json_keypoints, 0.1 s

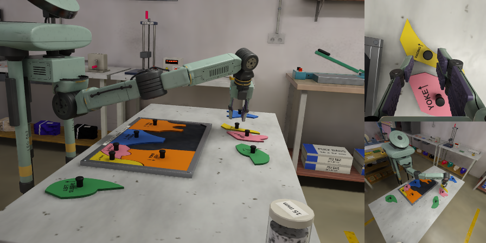R 840 244 69, -10 33 -94, 96 27 -1, 39. Base. Camera 999 -1068 387, -28 92 -26, 95 30 4
{"arm": {"points": [852.2, 204.5, 181.7, 811.4, 235.7, 69.2, 868.6, 251.7, 68.6]}, "base": [0.0, 0.0, 0.000]}

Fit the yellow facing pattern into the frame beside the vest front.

{"arm": {"points": [854.4, 205.5, 176.1, 814.8, 237.3, 63.4, 872.1, 252.8, 63.3]}, "base": [-0.1, 0.1, 0.000]}
